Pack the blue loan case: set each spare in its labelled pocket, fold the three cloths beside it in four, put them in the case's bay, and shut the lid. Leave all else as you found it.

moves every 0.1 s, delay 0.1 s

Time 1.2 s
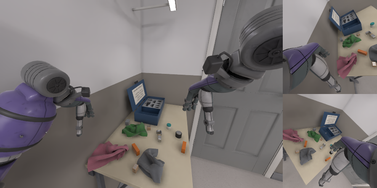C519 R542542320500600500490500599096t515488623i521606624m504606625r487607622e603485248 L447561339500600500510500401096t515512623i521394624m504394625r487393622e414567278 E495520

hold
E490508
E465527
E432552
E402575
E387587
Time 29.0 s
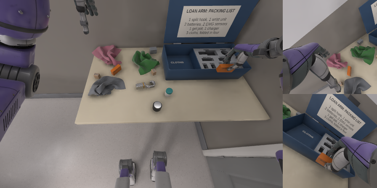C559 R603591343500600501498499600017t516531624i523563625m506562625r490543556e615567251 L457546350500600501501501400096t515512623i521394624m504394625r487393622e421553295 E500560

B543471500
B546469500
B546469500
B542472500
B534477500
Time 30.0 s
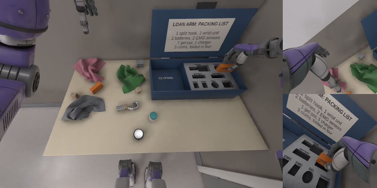C559 R603591343500600500497500600017t516531624i523563625m506562625r490543556e613567249 L457547350500600500501500400096t515512623i521394624m504394625r487393622e419553293 E500560

hold
hold
hold
hold
hold
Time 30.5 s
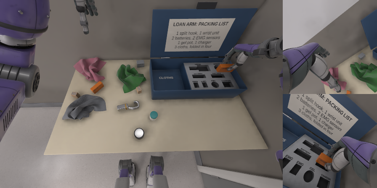C559 R603591343500600500497500600017t515531624i523563625m506563625r490543556e613567249 L457547350500600500501500400096t515512623i521394624m504394625r487393622e419553293 E500560

R502502502
R504505504
R505507506
R506510506
R506512506500499500500
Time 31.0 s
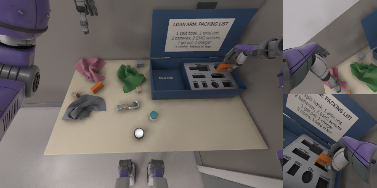C559 R604593345500600500497500600017t515531624i523563625m506563625r490543556e612567250 L457547350500600500501500400096t515512623i521394624m504394625r487393622e419553293 E500560

R505513506
R504513504
R502514503
R501514501
R500513500
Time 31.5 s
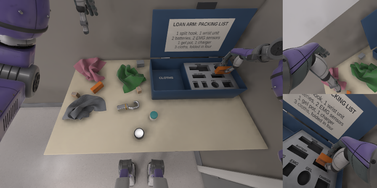C559 R606601347500600500497500600017t515531624i523563625m506563625r490543556e611570251 L457547350500600500501500400096t515512623i521394624m504394625r487393622e419553293 E500560

R500510499
R500508500
hold
hold
hold
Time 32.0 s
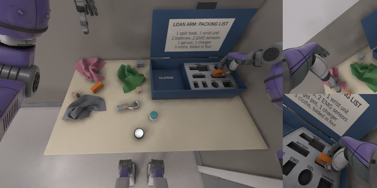C559 R606605347500600500497500600017t515531624i523563625m506563625r490543556e610571250 L457547350500600500501500400096t515512623i521394624m504394625r487393622e419553293 E500560

hold
R500500500
R500501500
R500503500
R500504500
R500504500
R500504500
